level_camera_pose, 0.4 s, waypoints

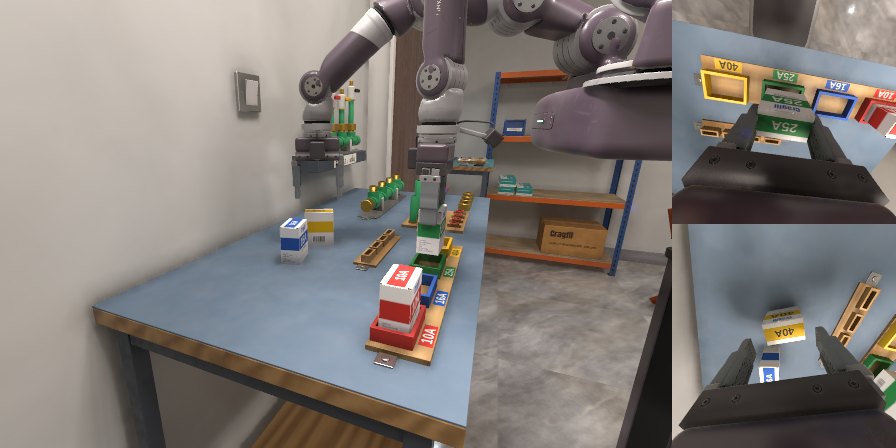R -40 149 784, 1 100 0, 100 -1 3, 84. L 173 153 604, 0 100 -1, -42 -1 -91, 65. Base. Camera 1121, 0 28 96, 100 0 0
R490537446501600500600499503084 L543538401500600499458499409065 B500500500

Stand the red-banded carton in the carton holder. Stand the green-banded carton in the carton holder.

R490537446500600500600500503084 L543538402500600499459500409064
